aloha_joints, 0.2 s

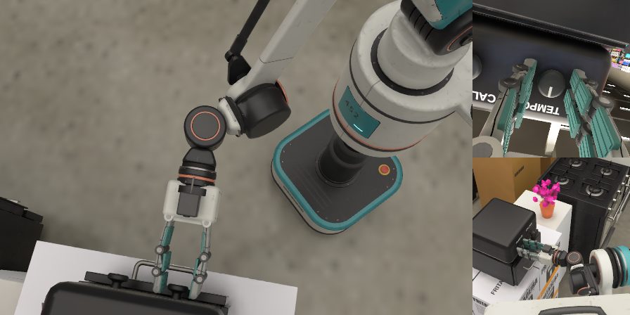R joints 7 34 153 78 53 -83, 710 116 1243, 69 70 -17, -71 70 0, 45. Torso joints 275. Camera 639 192 1968, -16 -25 -95, -82 58 -1
[0.122, 0.586, 2.666, 1.358, 0.926, -1.447, 0.37, 0.275]

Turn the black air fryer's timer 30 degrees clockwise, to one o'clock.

[0.115, 0.588, 2.662, 1.358, 0.917, -1.446, 0.37, 0.275]
